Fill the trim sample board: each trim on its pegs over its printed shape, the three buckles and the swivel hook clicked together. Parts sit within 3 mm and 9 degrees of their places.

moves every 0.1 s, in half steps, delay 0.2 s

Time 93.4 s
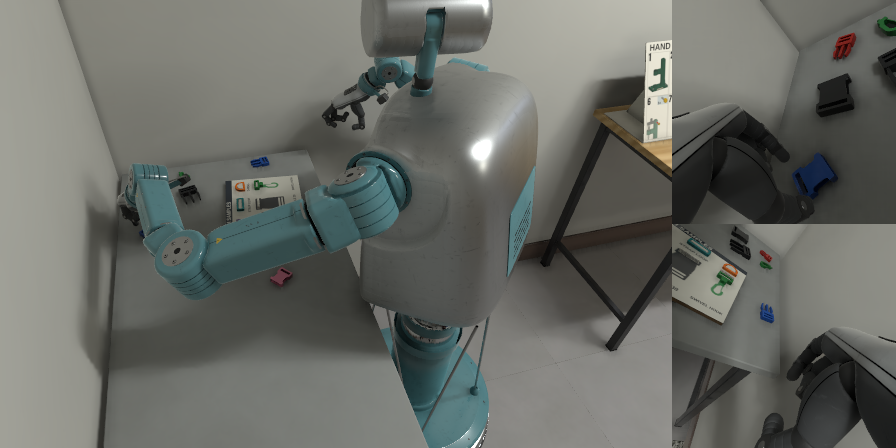C542 R508688556500600500402500518026t516518607i516575607m506544574e593677560 L387705471500600501583500444027t515483624i515424625m506457574e442655392

L500500500
L500504500
L500508500498500499500
L500510500
L500510500
L500510500
L500510500
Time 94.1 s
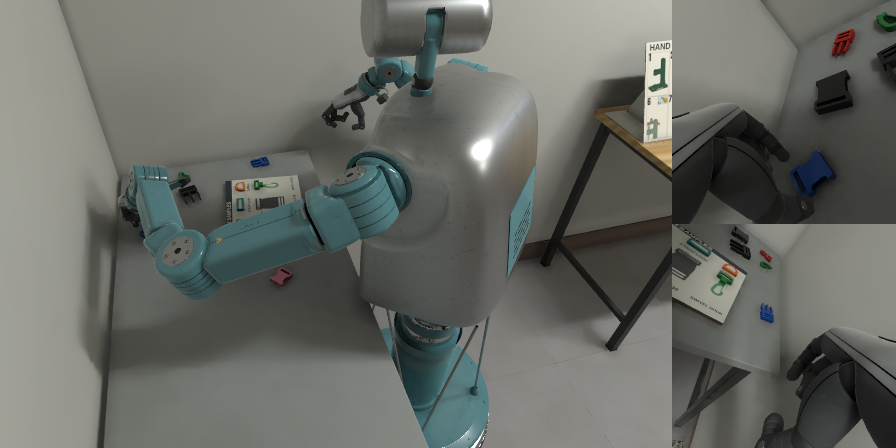C542 R508688556500600500402500518026t516518607i516575607m506544574e593677560 L387707471500600500583500444027t515483624i515424625m506457574e442655393

L500510500
L500510500
L500510500
L500508500
hold
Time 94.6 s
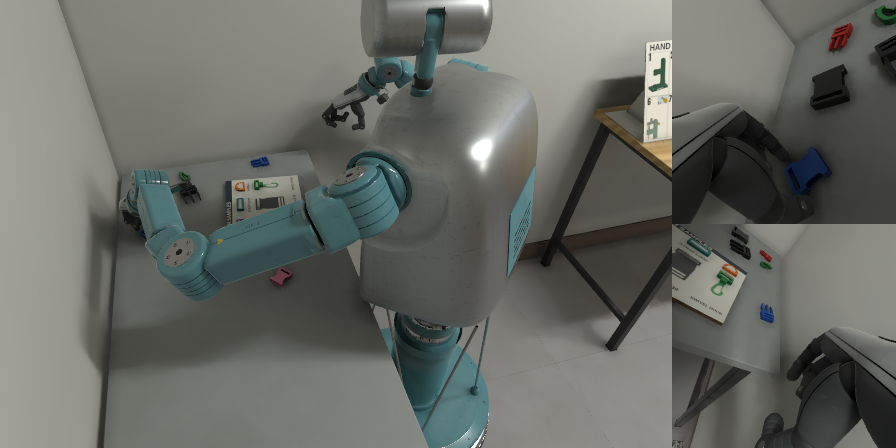C542 R508688556500600500402500518026t516518607i516575607m506544574e593677560 L387710471500600500583500444027t515483624i515424625m506457574e442656393

L500502500
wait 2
Lt500495500i500505500
hold
Lt500495500i500505500
Lt500496500i500505500
Lt500496500i500505500
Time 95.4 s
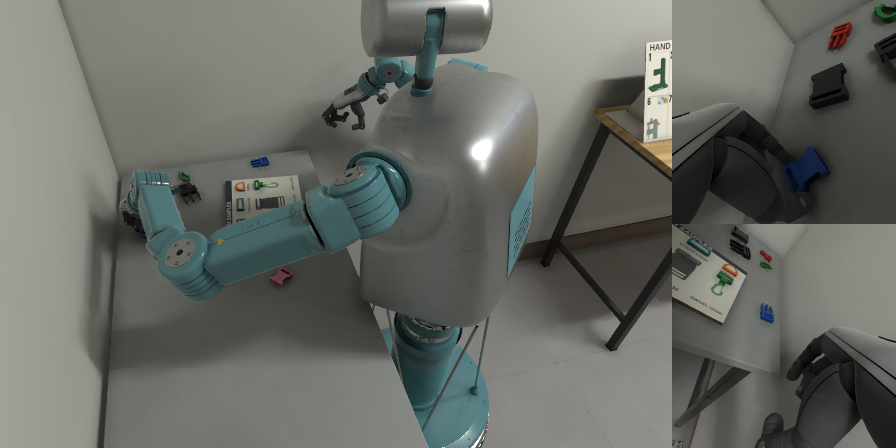C542 R508688556500600500402500518026t516518607i516575607m506544574e593677560 L386710471500600500583500444022t515479624i515427625m506457574e442656393

Lt500496500i500506500
Lt500496500i500506500
Lt500497499i501505499
Lt501491498i502511497m500500497
Lt501484496i502517495
L500498500t501483495i502517495m500500497
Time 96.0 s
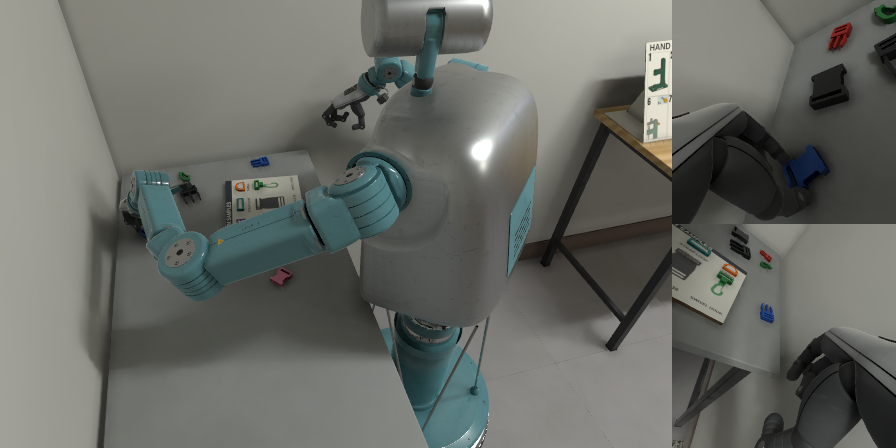C542 R508688556500600500402500518026t516518607i516575607m506544574e593677560 L386710471500600500583500444016t515475624i515431626m506457574e442656393

L500486500t501482495i502517495m500500497
L500470500m500500497
L502456501500502500500m500500497
L516460503500506500500m500500497
L538472507500514500500
